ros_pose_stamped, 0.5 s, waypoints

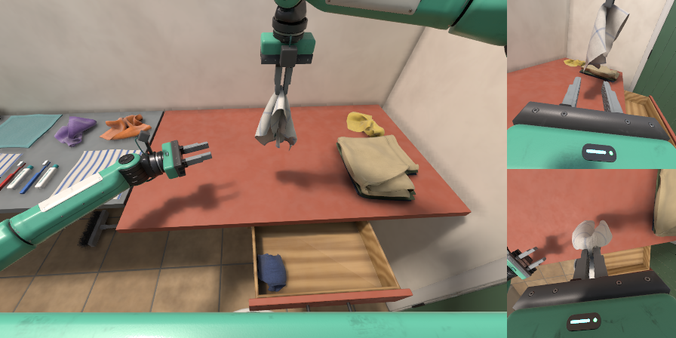R 634 -71 1192, 9 0 -100, 2 -100 0, 9. L 585 144 1022, 33 -94 4, -94 -33 0, 38. Base. Head 0 48. Camera 134 1 1444, 67 0 -75, 0 -100 0
right_pose: {position: {x: 0.6339, y: -0.0710, z: 1.1925}, orientation: {x: -0.999, y: -0.012, z: -0.044, w: 0.001}}
right_gripper: {position: 0.0091}
left_pose: {position: {x: 0.5849, y: 0.1439, z: 1.0222}, orientation: {x: 0.566, y: -0.399, z: 0.588, w: 0.417}}
left_gripper: {position: 0.0378}
base: {forward: 0.0000, left: 0.0000, turn_left: 0.000}
head: {pan: -0.001, tilt: 0.839}

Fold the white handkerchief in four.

right_pose: {position: {x: 0.6339, y: -0.0714, z: 1.2353}, orientation: {x: -0.999, y: -0.012, z: -0.045, w: 0.001}}
right_gripper: {position: 0.0047}
left_pose: {position: {x: 0.6136, y: 0.0889, z: 1.0353}, orientation: {x: 0.515, y: -0.355, z: 0.643, w: 0.443}}
base: {forward: 0.0000, left: 0.0001, turn_left: 0.001}
head: {pan: -0.003, tilt: 0.839}
